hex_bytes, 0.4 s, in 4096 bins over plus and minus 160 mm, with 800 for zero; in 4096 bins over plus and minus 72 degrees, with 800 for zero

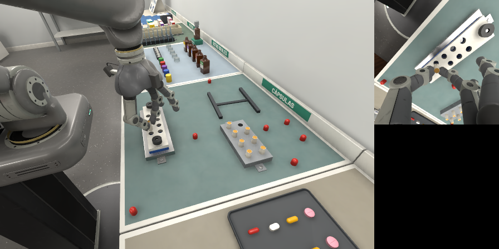R -130 322 401, 1 100 0, 51 0 86, 6, tips 0 -16 175, 30 95 176, 0 14 178, -30 95 177. Base. Camera 407, -4 65 76, 100 6 0

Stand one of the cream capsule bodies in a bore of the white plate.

80F7FD803800800800FFF800800800800800800800800800800800800800800800
